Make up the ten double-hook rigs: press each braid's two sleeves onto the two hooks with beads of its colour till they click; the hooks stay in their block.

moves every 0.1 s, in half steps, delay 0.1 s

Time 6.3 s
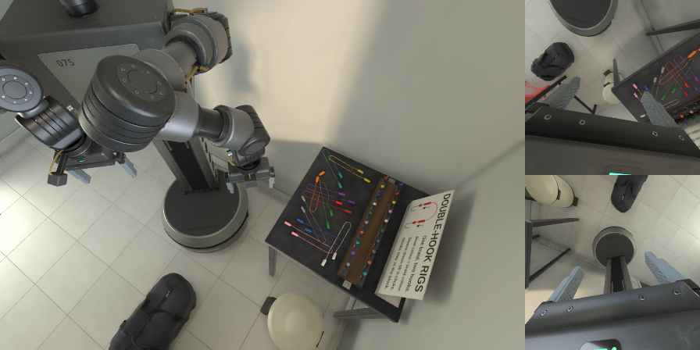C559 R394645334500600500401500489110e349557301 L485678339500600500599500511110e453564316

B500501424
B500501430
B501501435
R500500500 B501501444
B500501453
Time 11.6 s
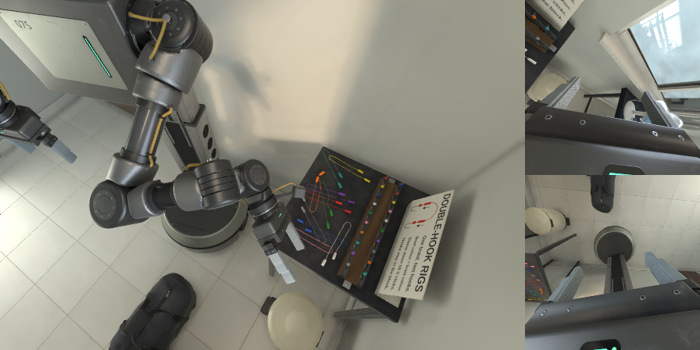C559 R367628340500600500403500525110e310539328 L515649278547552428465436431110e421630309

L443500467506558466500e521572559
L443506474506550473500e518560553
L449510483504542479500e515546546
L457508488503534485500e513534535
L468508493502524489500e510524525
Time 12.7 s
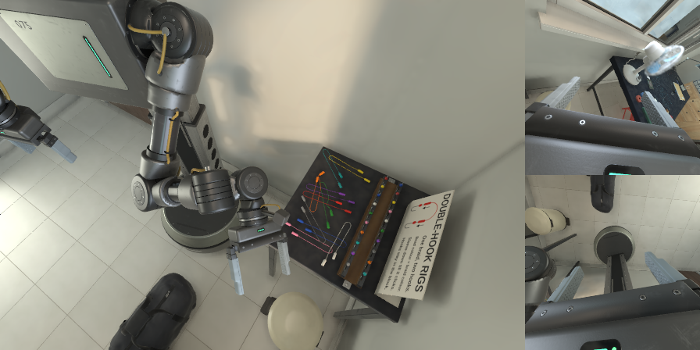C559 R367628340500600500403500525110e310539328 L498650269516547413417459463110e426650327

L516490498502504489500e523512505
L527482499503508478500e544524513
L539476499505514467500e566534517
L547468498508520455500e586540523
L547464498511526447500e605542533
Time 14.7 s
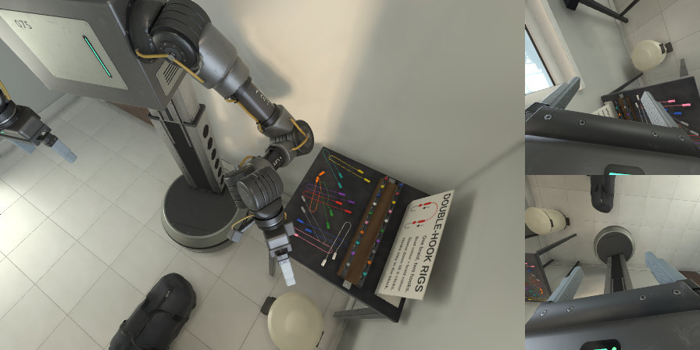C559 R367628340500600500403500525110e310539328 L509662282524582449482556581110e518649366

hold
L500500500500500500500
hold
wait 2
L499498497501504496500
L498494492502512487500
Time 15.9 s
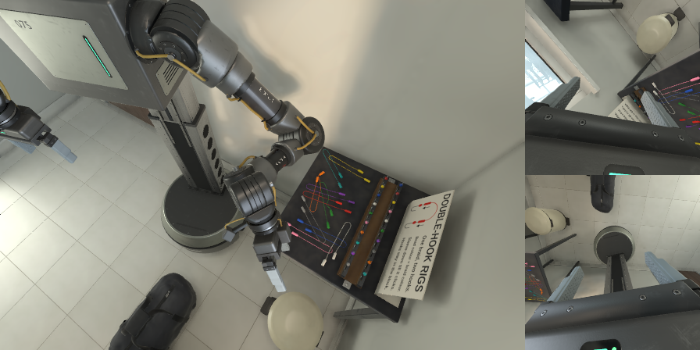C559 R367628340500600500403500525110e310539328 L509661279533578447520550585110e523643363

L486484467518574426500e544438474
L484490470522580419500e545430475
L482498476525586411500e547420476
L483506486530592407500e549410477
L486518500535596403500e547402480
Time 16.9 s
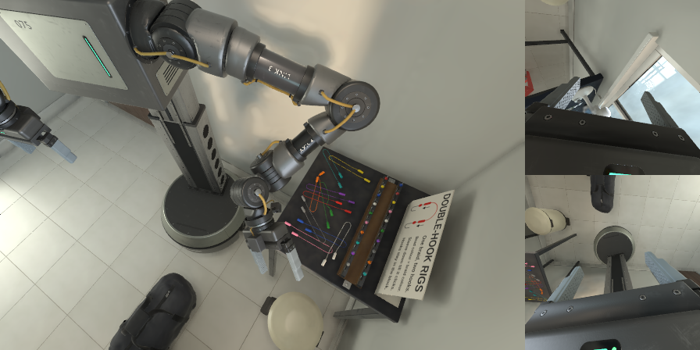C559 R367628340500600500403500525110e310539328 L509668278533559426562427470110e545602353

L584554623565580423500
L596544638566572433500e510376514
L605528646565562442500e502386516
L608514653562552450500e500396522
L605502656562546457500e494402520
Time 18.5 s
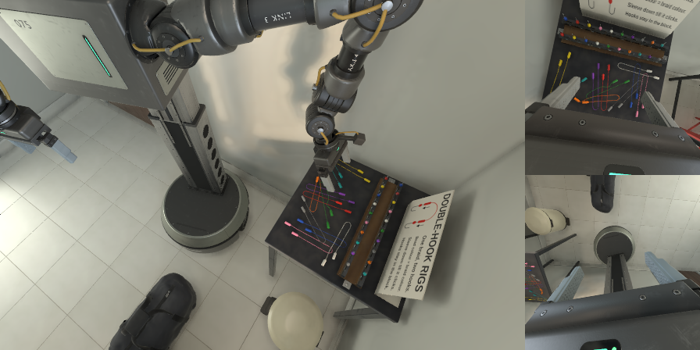C559 R367628340500600500403500525110e310539328 L555673349540588475447500415110e545548362

L500512500501500503460
L501526503502500504460
L504542505504500508460
L503548507504500508500
L504542505504500508460
L501532506504500505460
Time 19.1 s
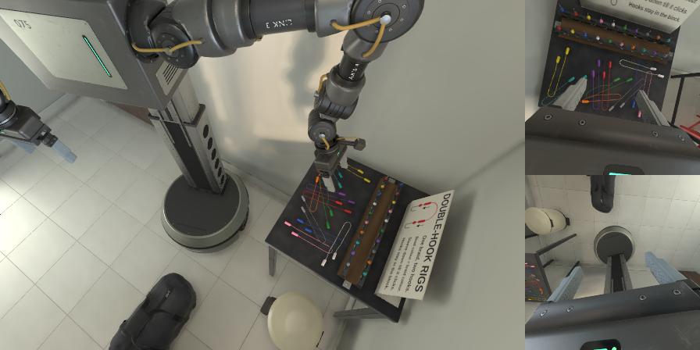C559 R367628340500600500403500525110e310539328 L556680350536590477447500415081e546554361

L501516503503500502460
L499506502502500501465
hold
hold
hold
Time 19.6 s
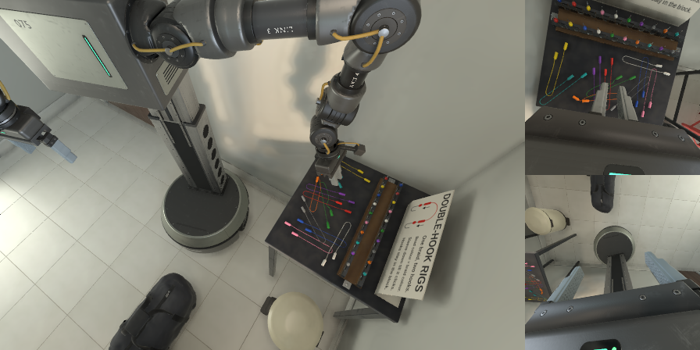C559 R367628340500600500403500525110e310539328 L556684351534592479447500415018e547557360

hold
L500500500497496501500
L503504499496492502500
L507508497495486504500
L511510498494482506500
L514514497491476506500e499514490
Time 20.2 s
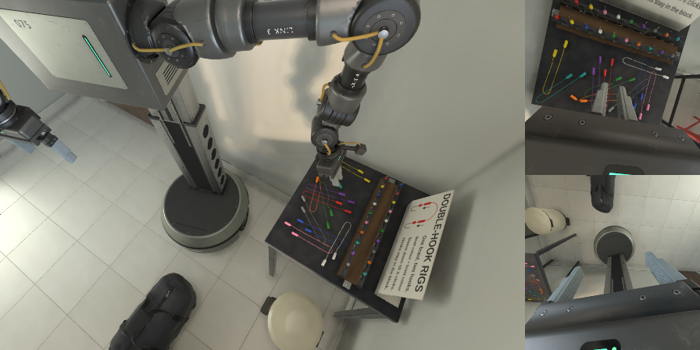C559 R367628340500600500403500525110e310539328 L557685350534592479453497412018e547558360

L517516497489470509500e498516484
L519520496488464511500e499518483
L522522495487460513500e502518487
L526526498484454513500e502524489
L526528498483450515500e500526486
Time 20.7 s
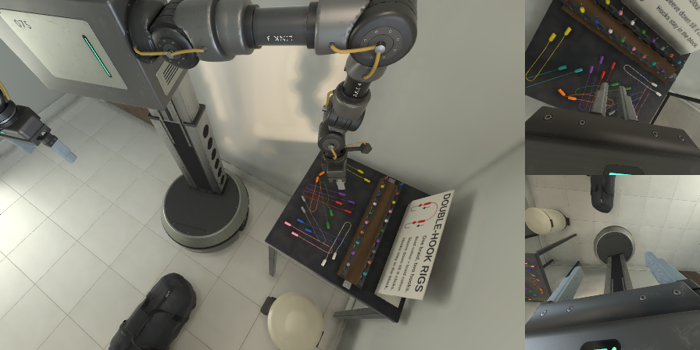C559 R367628340500600500403500525110e310539328 L562690349532592479480485403018e547561357

L527528499482444517500e501528488
L529528500481440518500e501528488
L531530504480438520500e503532495
L532532507481436521500e502532497
L533532508481432521500e503534499
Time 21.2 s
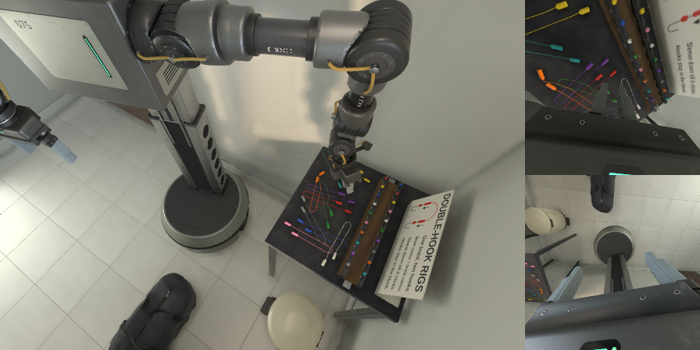C559 R367628340500600500403500525110e310539328 L569697349528594478529470409018e548568355

L533532508481428521500e503538499
L534530513483426522500e503536502
L534528518483426522500e504534505
Re500502500 L534526520483424522500e502536508
L535522523484424521500
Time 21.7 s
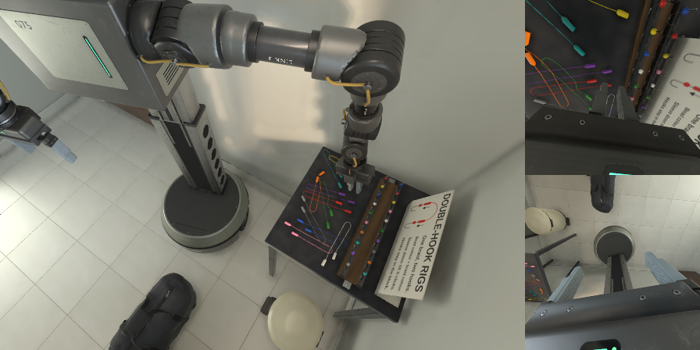C559 R367628340500600500403500525110e310539328 L577705352523595480580470448018e548577355

L536520529487426520500
L534518528487426520500
L535514530488428518500
L534510532489432517500
L533506534490434515500
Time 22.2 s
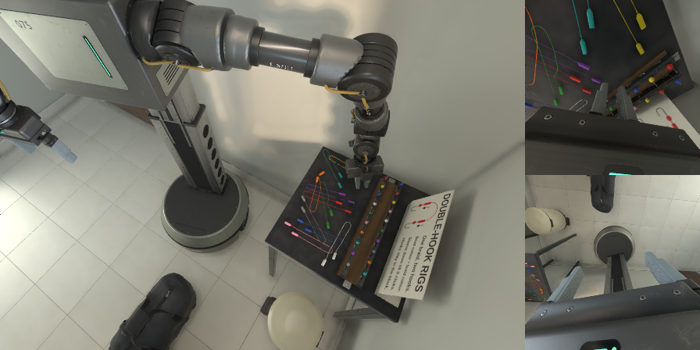C559 R367628340500600500403500525110e310539328 L586709359519597482598482508018e549584359

L532504535491436513500
L531502533492440512500e505514525
L530500532493446510500
L530496534496448509500
L525496531496452509500
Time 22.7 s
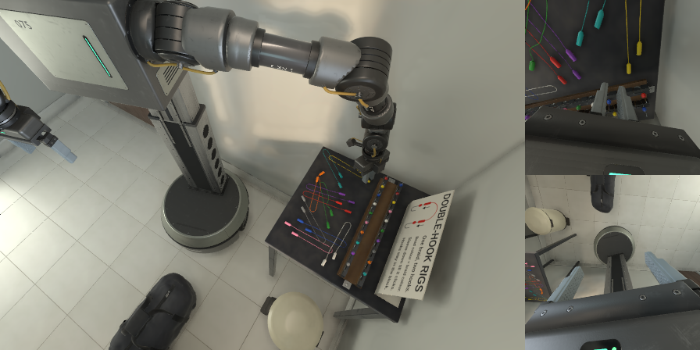C559 R367628340500600500403500525110e310539328 L593710367517597485584494555018e549589363

L521496523496462507500
L517494521497468505500
L515494517498474503500
L510496514499480502500
L506498509499488502500
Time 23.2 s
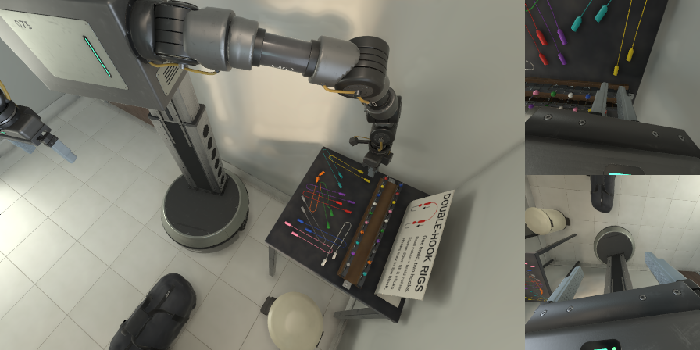C559 R367628340500600500403500525110e310539328 L598709372516598487564499576018e550591367

hold
hold
hold
L500514500
L502530501
L501548503500498500500
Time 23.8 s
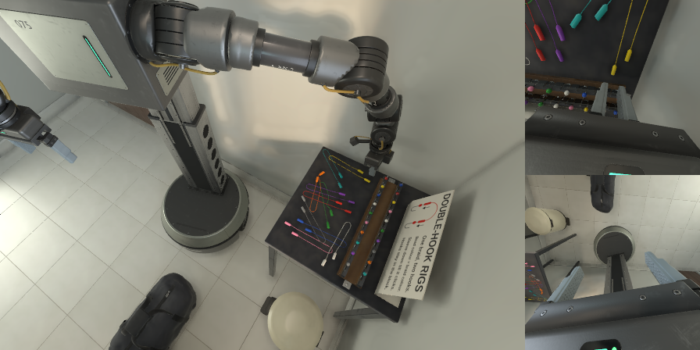C559 R367628340500600500403500525110e310539328 L599709373516598487562500579018e550592368

L501554503
L501554503
L499548502
L500536500
L499526502
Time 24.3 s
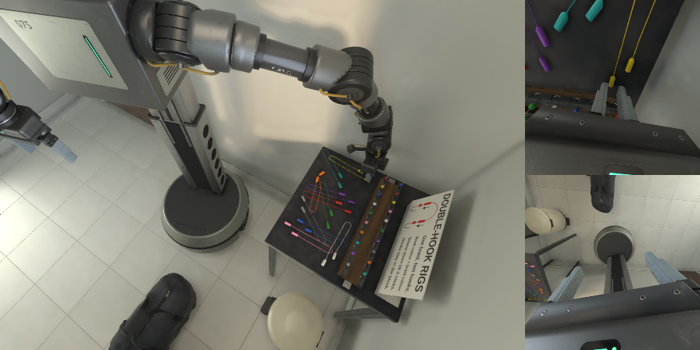C559 R367628340500600500403500525110e310539328 L599721373516598487561500579018e548603375

L500516500
L500512500
L500506500
hold
L500500500498498499500
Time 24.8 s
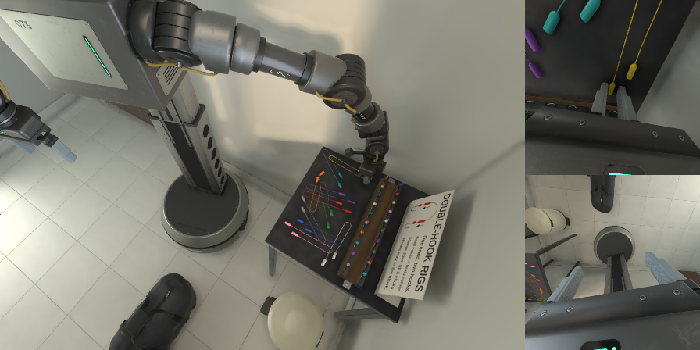C559 R367628340500600500403500525110e310539328 L599726373516598488561500579018e546608377

L500500500
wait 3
L499502502
hold
hold
L499502502500500500489
hold
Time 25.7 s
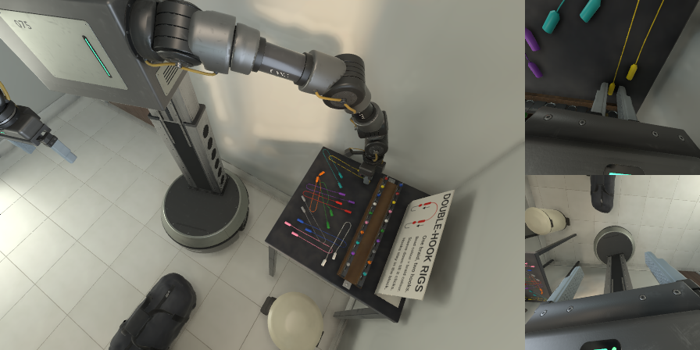C559 R367628340500600500403500525110e310539328 L599726373517598487560500580018e546609378

hold
hold
hold
L499502497500500500497
hold
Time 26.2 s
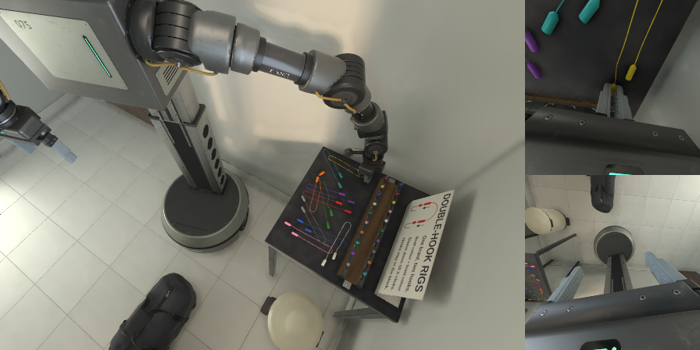C559 R367628340500600500403500525110e310539328 L599726374517598487560500580008e547608378

hold
L498494496499502502500
L496476492501504503500
L494460491504512505500
L492456490507522507500
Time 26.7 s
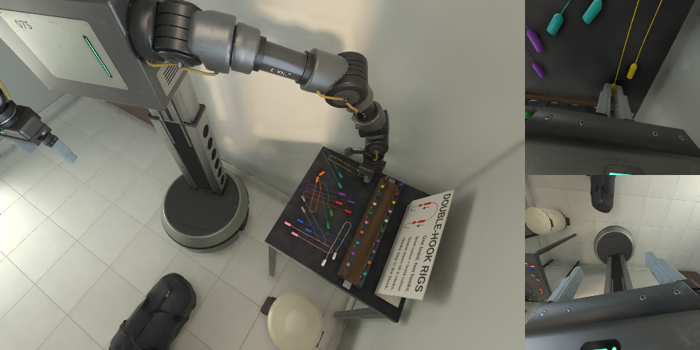C559 R367628340500600500403500525110e310539328 L598724373516598488562500579008e547607377

L489458491509532511500
L487458487513536513500
L489456488516538513500
L489456491516538513500
L487454494515538510500
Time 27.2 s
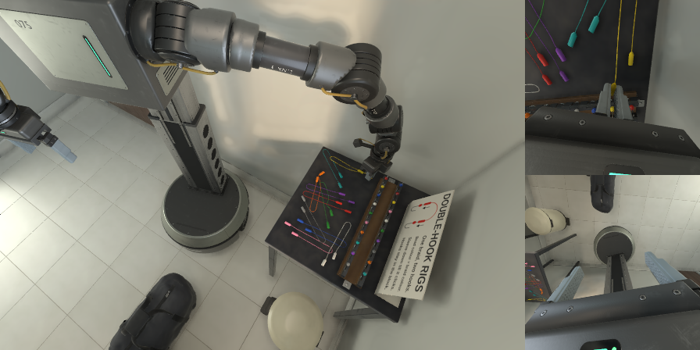C559 R367628340500600500403500525110e310539328 L596713370505600495581499559008e549596369

L487452494515538510500
L486452496518538509500
L488452497519538508500
L488452499517538507500
L490450501518538505500
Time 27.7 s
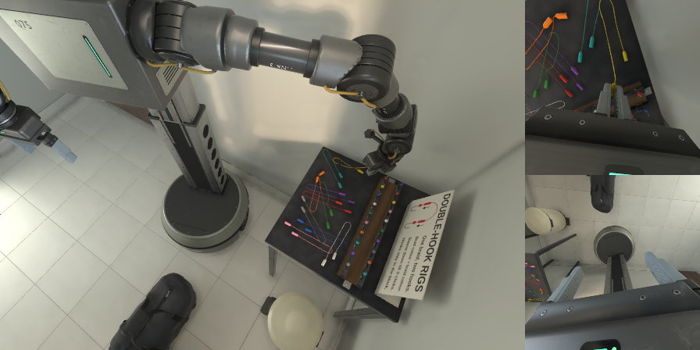C559 R367628340500600500403500525110e310539328 L593702369498600508595500530008e549586360

L489450502519538503500
L489450502519538503500
L488450504519538503500
L489448502519538500500
L488448504520538499500
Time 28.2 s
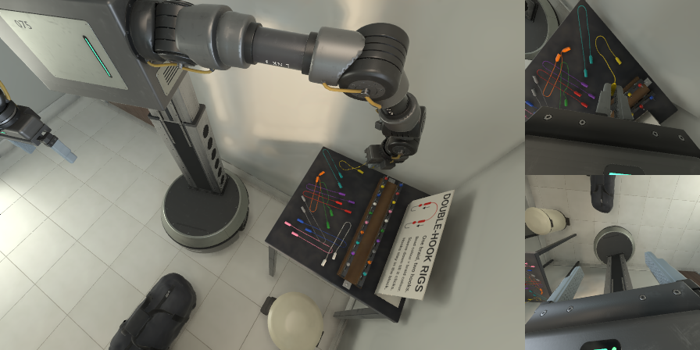C559 R367628340500600500403500525110e310539328 L590690369500597524600500498008e546574349

L489448505518538498500e477452456
L491448506519538496500
L491448506518536495500
L490448508519536493500e472456460
L490448508519538493500e471456464
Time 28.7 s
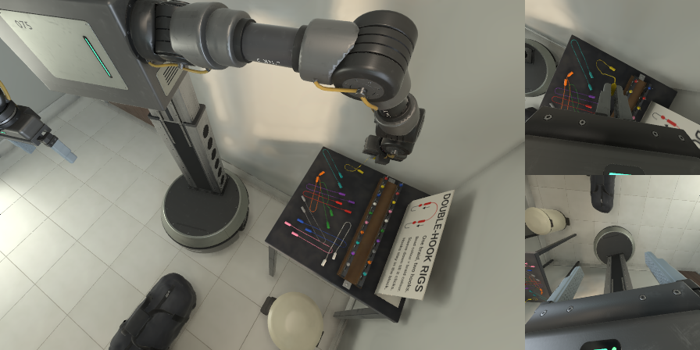C559 R367628340500600500403500525110e310539328 L588677371513592537594500467008e540563337

L491448506517538492500
L493446507518538491500e469460467
L493446507517538489500e472460474
L491448506517538489500
L493448507515536488500
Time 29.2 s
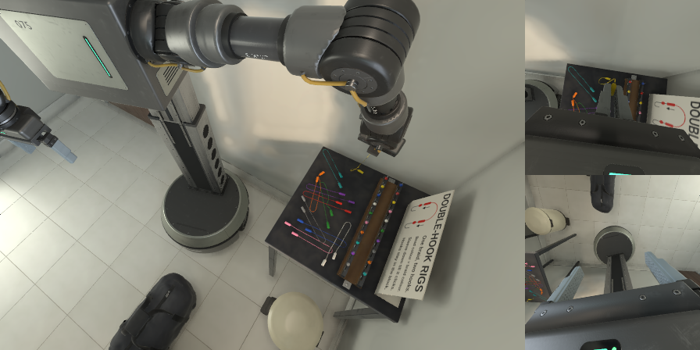C559 R367628340500600500403500525110e310539328 L586665372533585542579500439008e533553330

L493448507513538487500
L494448506512538486500
L493450507513538484500
L494450506511538483500e483474493
L494450506511538483500e489474502
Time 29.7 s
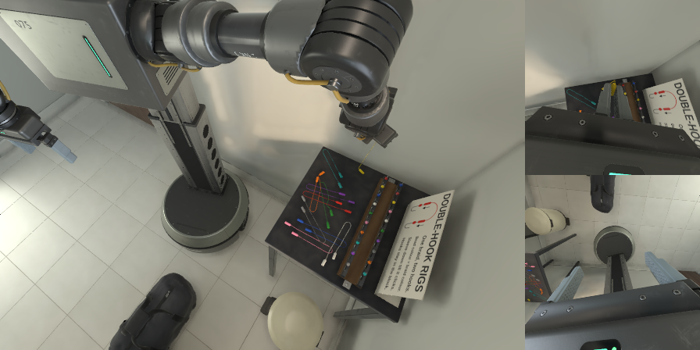C559 R367628340500600500403500525110e310539328 L584652374555575537556500417008e526546323

L495450504508538484500
L497450505507538483500
L497450505507538483500
L497452505505538482500
L499456502504534483500
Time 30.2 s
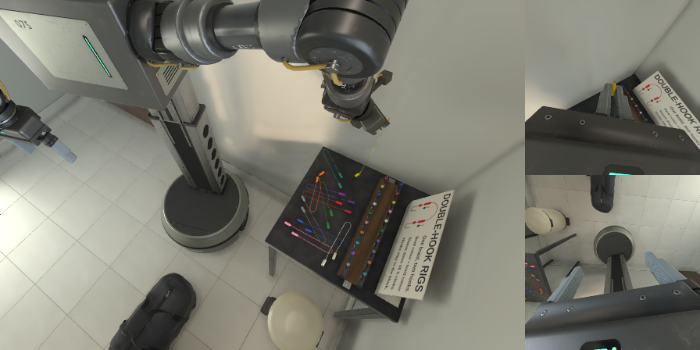C559 R367628340500600500403500525110e310539328 L583640374574564521527500404008e524541324

L501462503503530485500
L501470503502524487500
L501478503499520490500
L501486503500512493500
L502492501
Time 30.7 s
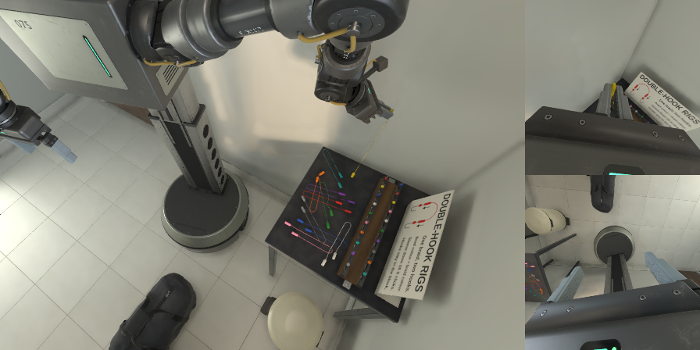C559 R367628340500600500403500525110e310539328 L583632375583555505506500400008e528535334

hold
L499500497500502500500
hold
hold
hold
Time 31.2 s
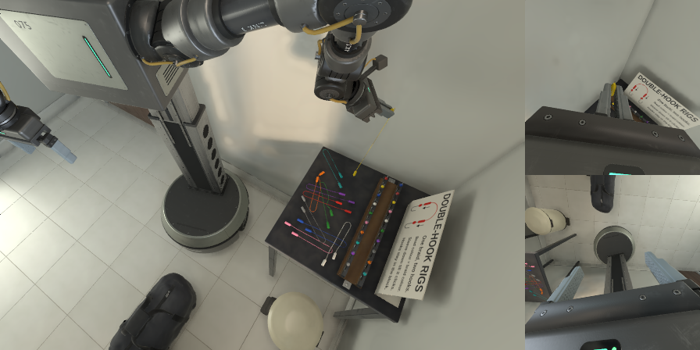C559 R367628340500600500403500525110e310539328 L583632375584554503504501400008e529534337

hold
hold
hold
hold
hold
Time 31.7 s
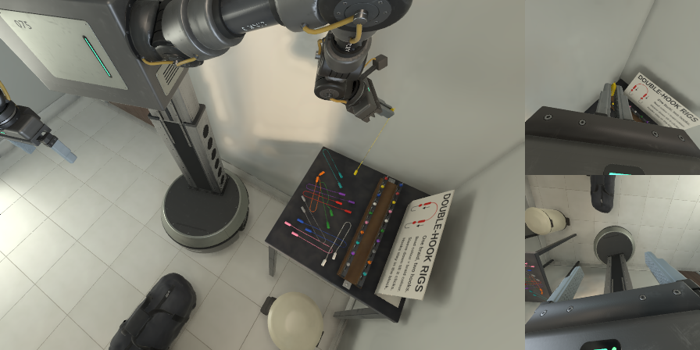C559 R367628340500600500403500525110e310539328 L583632375584554503504501400008e529534337

hold
hold
hold
hold
hold
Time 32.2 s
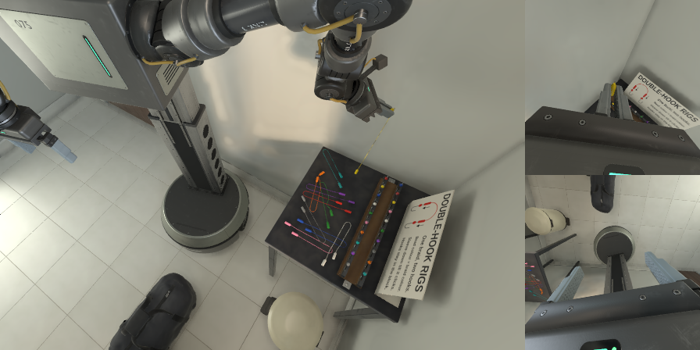C559 R367628340500600500403500525110e310539328 L583632375584554503504500400008e529534337

hold
hold
hold
hold
hold
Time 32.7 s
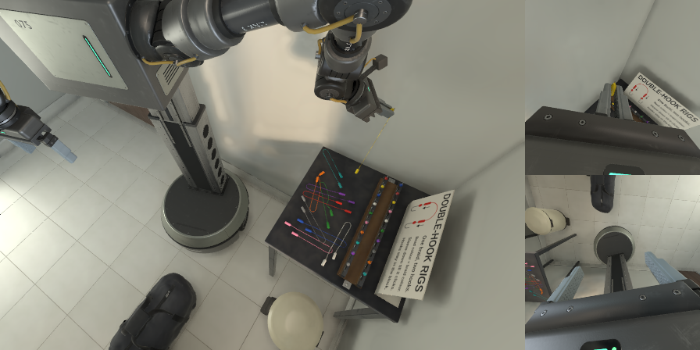C559 R367628340500600500403500525110e310539328 L583632375584554503504500400008e529534337

hold
hold
hold
hold
hold
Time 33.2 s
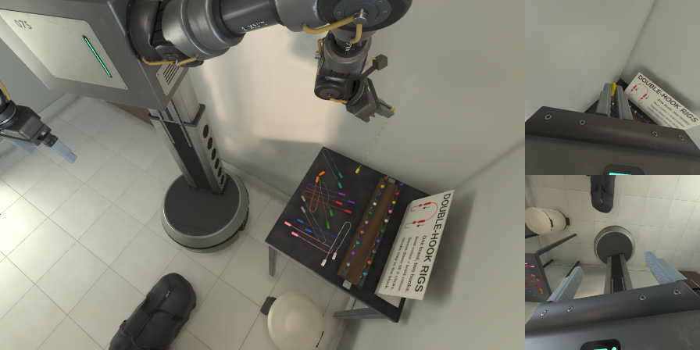C559 R367628340500600500403500525110e310539328 L583632375584554503504500400008e529534337

hold
hold
hold
hold
hold
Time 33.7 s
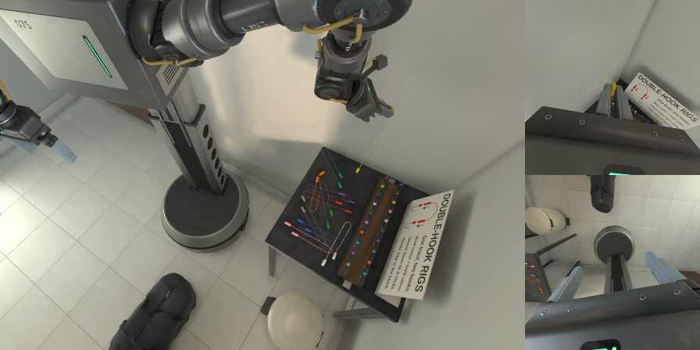C559 R367628340500600500403500525110e310539328 L583632375584554503504500400008e529534337

hold
hold
hold
L500502500498500499500
L499520497
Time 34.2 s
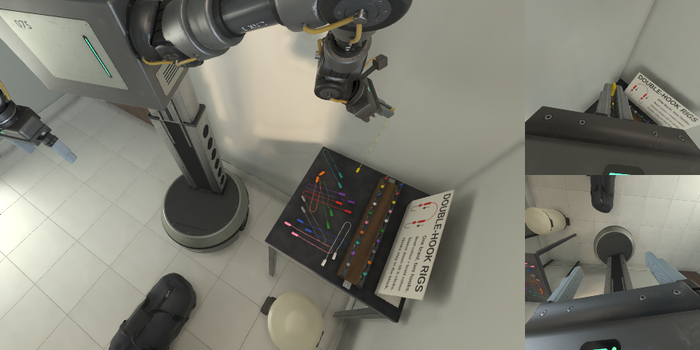C559 R367628340500600500403500525110e310539328 L583632375584554503504500400008e529534337

L502542494
L502564489e518570469
L506578487e522584471
L509594487
L512604486
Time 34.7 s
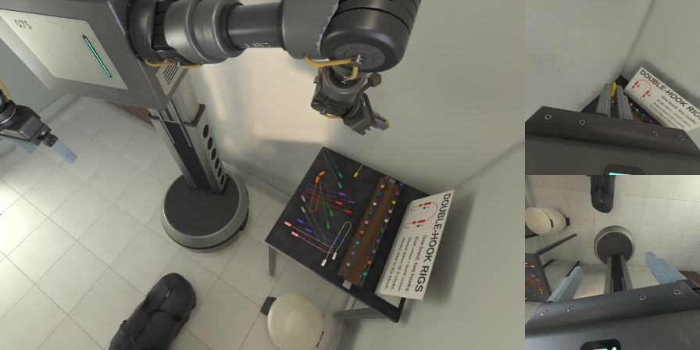C559 R367628340500600500403500525110e310539328 L584645373584554503503500400008e532546333

L514610486
L519610486
L522608486501498496500
L525604481501500488500
L530604477500500481500
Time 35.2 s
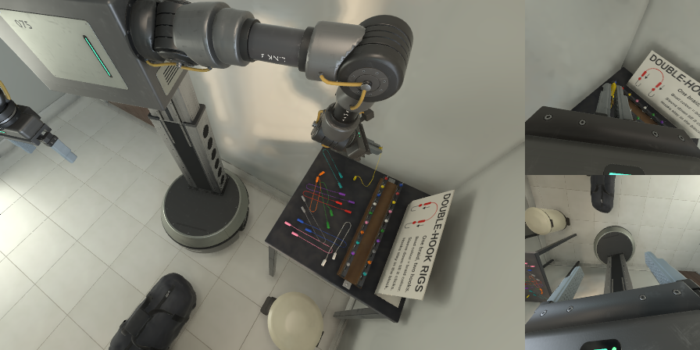C559 R367628340500600500403500525110e310539328 L589671369585553503504500400008e544568343

L535600475501500477500
L540596476502500472500
L544592474502500468500
L550582478502500465500
L555570482502500468500
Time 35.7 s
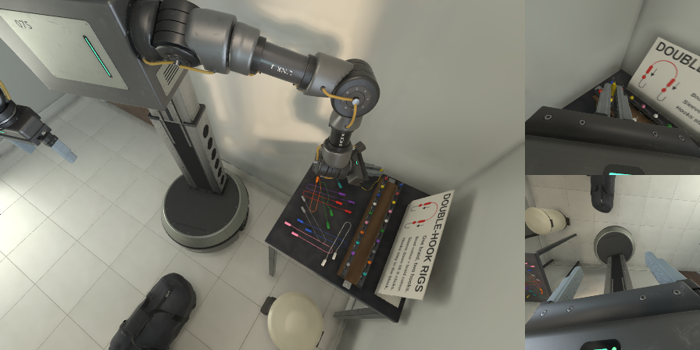C559 R367628340500600500403500525110e310539328 L598695363594533505505500400008e547601364

L549550487500502478500
L537534491
L522516495
L509506497500502500500
L501500498
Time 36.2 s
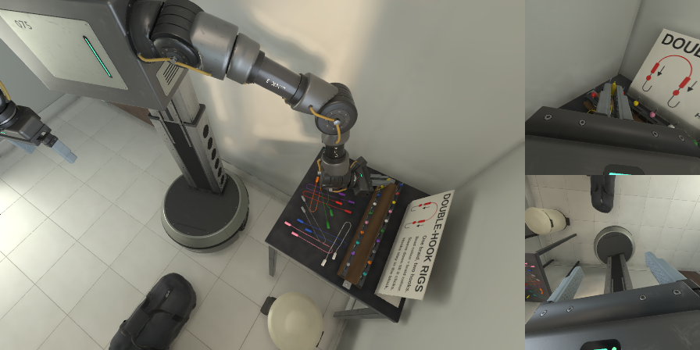C559 R367628340500600500403500525110e310539328 L608705361598521505505499400008e541619366

hold
hold
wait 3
L500504500
L500508500
L500512500
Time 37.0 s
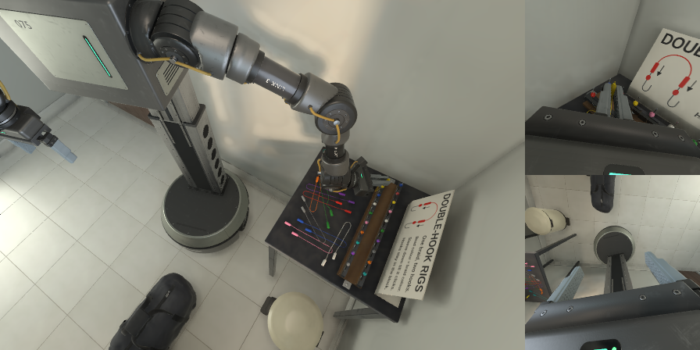C559 R367628340500600500403500525110e310539328 L608705361598521505505499400008e541619366

L500512500
L500512500
L499512502
L499514502
L499514502
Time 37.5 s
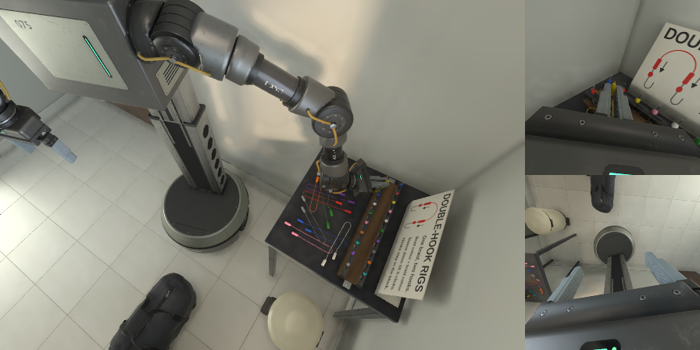C559 R367628340500600500403500525110e310539328 L608708361598521505505499400008e540622366

L498514499
L498516499
L498518499
L497520501
L498520499
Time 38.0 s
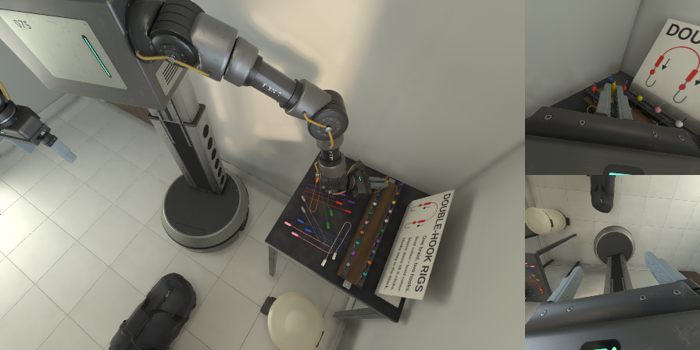C559 R367628340500600500403500525110e310539328 L608710362598520505505499400008e538625366

L498516499
hold
L496510499
L498506499
L498500499
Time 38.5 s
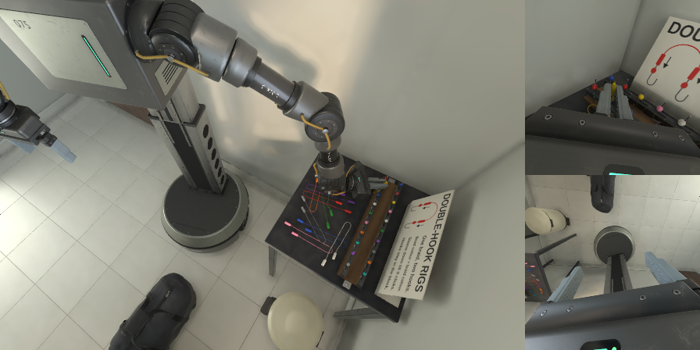C559 R367628340500600500403500525110e310539328 L608711362598519505505500400008e537627366

L498498499
hold
hold
L498498499500500500510
hold
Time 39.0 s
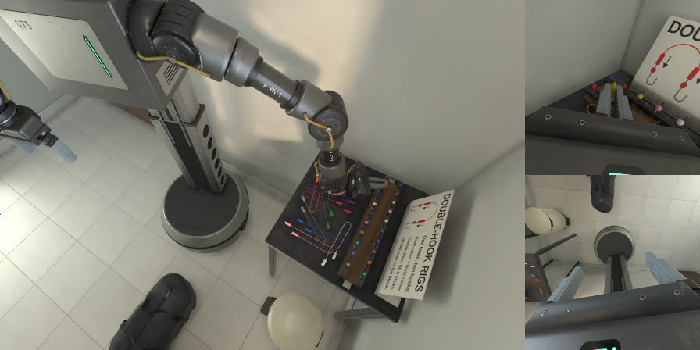C559 R367628340500600500403500525110e310539328 L608711361598521505505499400008e538625366

L500500500
hold
L499498502
L490492501499502504500
L477486499501506510500
